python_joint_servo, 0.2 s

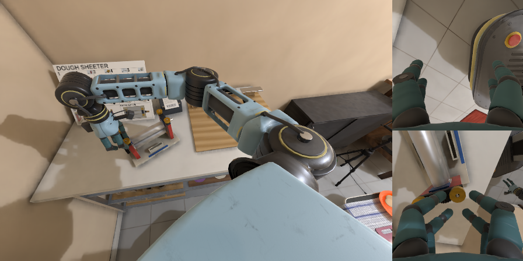R joints 86 19 -81 84 -95 97 86, 493 -38 949, 0 0 -100, -93 37 0, 37, tips 18 -26 130, 19 27 131, -19 16 131, -19 -16 131. L joints -13 22 -45 43 -163 18 -57, 93 290 373, 0 0 -100, 0 -100 0, 112, tips 19 66 131, 19 -66 131, -19 -66 131, -19 66 131. Torso joints 661. Base. Head -44 52. Camera 106 -52 1355, 44 -44 -78, -70 -72 0
right.servo_j([1.495, 0.334, -1.410, 1.474, -1.654, 1.699, 1.509])
right.gripper.move(0.037)
right.move_thumb(0.018, -0.026, 0.130)
right.move_index(0.019, 0.027, 0.131)
right.move_middle(-0.019, 0.016, 0.131)
right.move_ring(-0.019, -0.016, 0.131)
left.servo_j([-0.234, 0.385, -0.788, 0.744, -2.844, 0.321, -1.001])
left.gripper.move(0.112)
left.move_thumb(0.019, 0.066, 0.131)
left.move_index(0.019, -0.066, 0.131)
left.move_middle(-0.019, -0.066, 0.131)
left.move_ring(-0.019, 0.066, 0.131)
torso.move(0.661)
base.move(0.000, 0.000, 0.000)
head.move(-0.774, 0.899)

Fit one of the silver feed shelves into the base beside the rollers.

right.servo_j([1.514, 0.384, -1.388, 1.533, -1.629, 1.727, 1.533])
right.gripper.move(0.038)
right.move_thumb(0.018, -0.027, 0.131)
right.move_index(0.019, 0.026, 0.131)
right.move_middle(-0.019, 0.025, 0.131)
right.move_ring(-0.019, -0.026, 0.131)
left.servo_j([-0.234, 0.385, -0.788, 0.745, -2.845, 0.322, -1.000])
